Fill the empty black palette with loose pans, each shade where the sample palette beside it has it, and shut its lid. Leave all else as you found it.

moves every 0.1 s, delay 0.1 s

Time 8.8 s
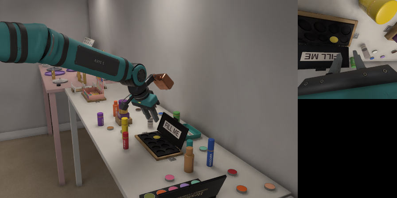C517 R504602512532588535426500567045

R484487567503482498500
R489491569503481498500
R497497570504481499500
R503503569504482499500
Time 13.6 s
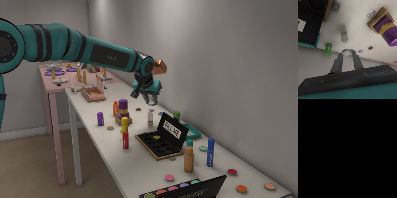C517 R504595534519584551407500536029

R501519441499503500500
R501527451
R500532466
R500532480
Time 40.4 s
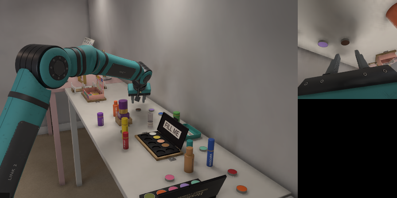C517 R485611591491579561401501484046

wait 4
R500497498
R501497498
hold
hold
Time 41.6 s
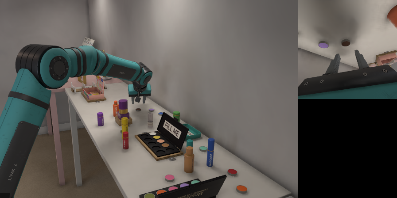C517 R486612591491579561401501484046

R500519499
R500515499
R500510499
R500506499
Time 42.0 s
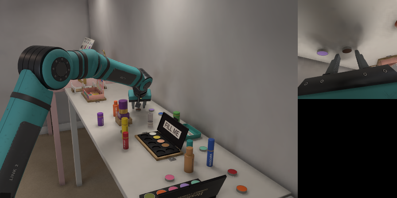C517 R486618591491579561401501484046

hold
hold
hold
R500498499500500500481
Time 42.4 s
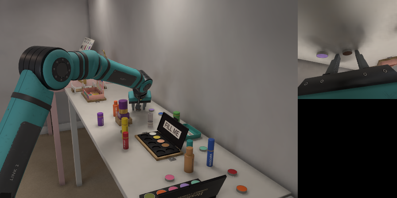C517 R486620591491579561401501484046

hold
hold
hold
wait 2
R499490498
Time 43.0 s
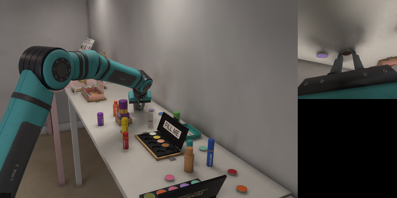C517 R486620591491579561401501484029

R500480497500500501500
R502464489
R506454479500502501500
R510452464501504500500
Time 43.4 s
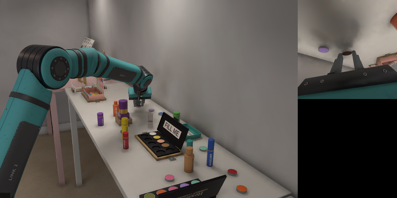C517 R486613590490579560401500484029

R513456451501505500500
R516466441500507500500
R518473437500508500500
R518480435500510500500
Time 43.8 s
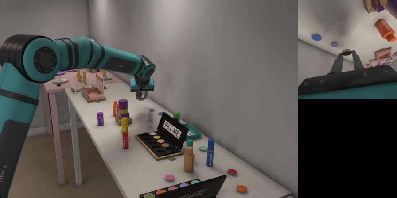C517 R491600574494579562400500490029

R519484433500511500500
R519488432500511500500
R519490432499512500500
R520492431499512500500
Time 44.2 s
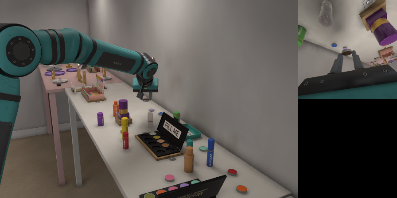C517 R497595554500578562400499501029

R519494431499513500500
R519495431500513500500
R519497431500513499500
R519498431499513499500
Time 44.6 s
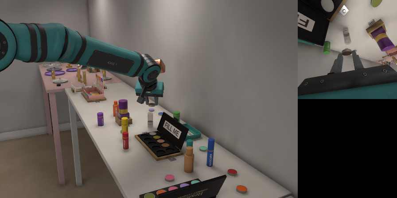C517 R505593528510578561402499518029

R519500431499513499500
R519502432499512500500
R519505432500511500500
R519509432500510500500
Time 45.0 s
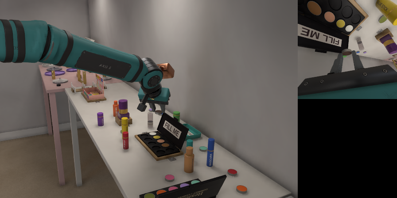C517 R512593505520578559405499532029

R518513433499510500500
R517520438499508500500
R515526446499507500500
R511531461
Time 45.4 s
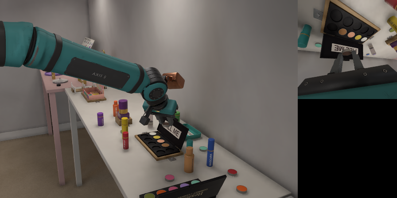C517 R518598483526578557409499542029

R507532475
R502527488
R501519495
R499510498
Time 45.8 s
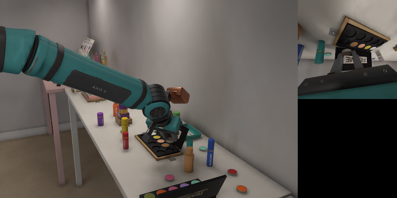C517 R521608475527578556410499544029

hold
hold
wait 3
R499499501
hold
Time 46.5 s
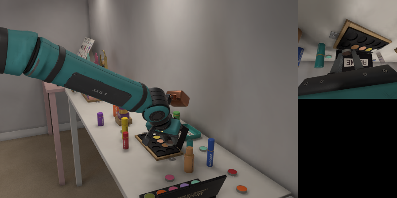C517 R521611474527579555410499545029

hold
hold
R499505500
R499510500
R499515500
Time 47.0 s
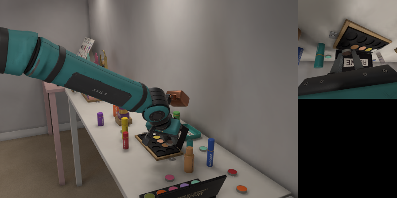C517 R521611474527579555410499545029

R499514500
R499510500
R500507500
hold
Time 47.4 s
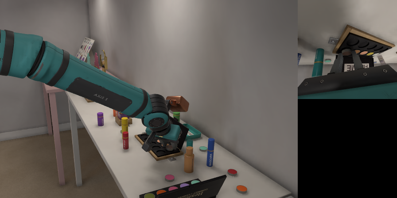C517 R521616475527579555410499544029

R499502499500501500503
R499500499
hold
hold
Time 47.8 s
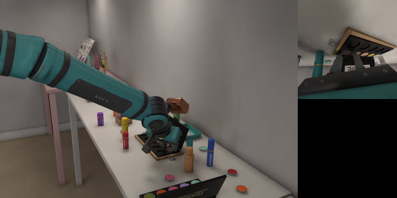C517 R521618475527579555411499545032

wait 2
R499490500500500499500
R497481502500501499500
R488470511500505499500
R479465520499510500500
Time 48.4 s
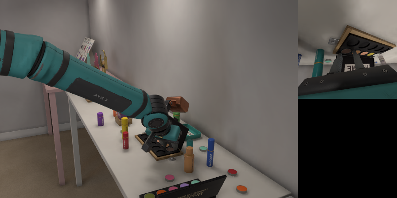C517 R521616475528579555411500546032

R473466527499515500500
R471471529499518500514
R471477528500520500500
R472480528500521501500
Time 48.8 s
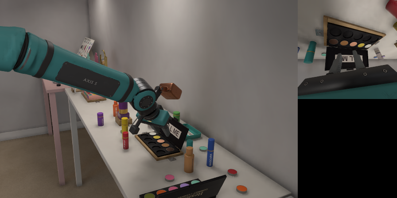C517 R513605482536579549419501558044

R473481526500522501500
R474482526500523501500
R474483525500524500500
R474483525500525500500
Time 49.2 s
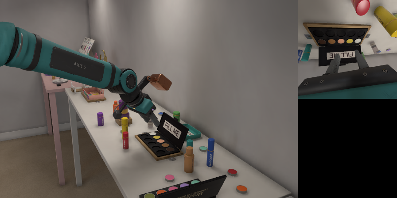C517 R503599492546580538436500577046

R474483525500525500500
R474484525500525501500
R473484525500525501500
R472484526500525501500
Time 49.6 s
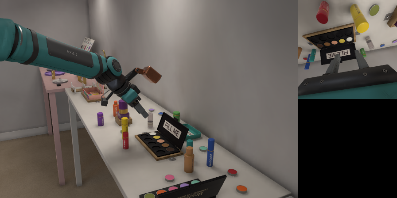C517 R494593500555580523461500592046

R471484527500524501500
R470486527500523502500
R471493527500520502500
R472507525499517501500
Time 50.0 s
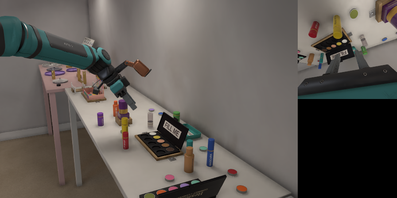C517 R485588510558581507489500599046

R476524521499513501500
R482541516500509501500
R489549509500506501500
R494547504
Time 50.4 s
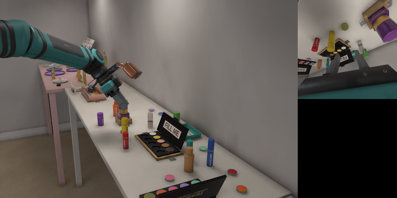C517 R476595518557582496506500600046

R498539501500501500500
R499527500
R500516499
hold
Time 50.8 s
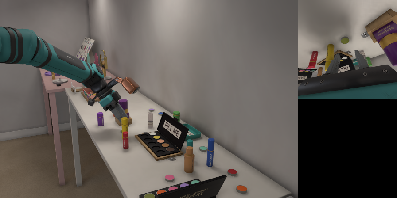C517 R475609519557582495509500600046

hold
hold
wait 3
R501498498
hold
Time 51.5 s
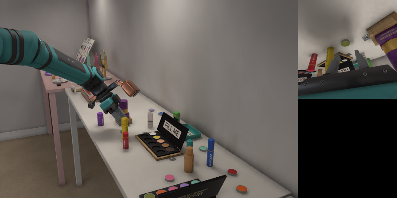C517 R475611519557582495509500600046

hold
hold
R500507499
R500514499
R501520499
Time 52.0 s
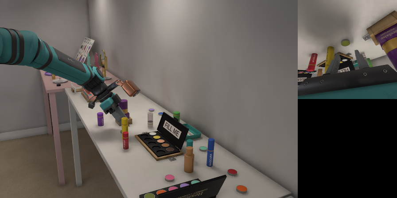C517 R475612519557582495509500600046

R501519499
R500515499
R500510499
R500505499
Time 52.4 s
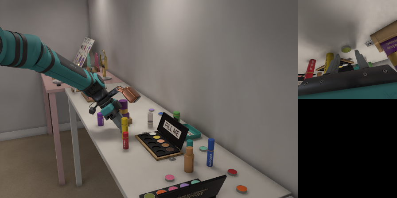C517 R475619519557582495509500600046

R500502499
hold
R500500499500500500481
hold
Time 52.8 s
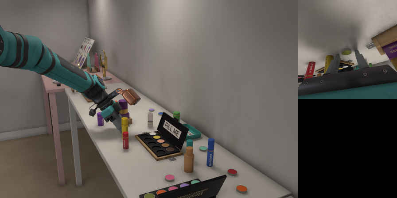C517 R475620519557582495509500600046

hold
hold
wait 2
R500491498
R500481498
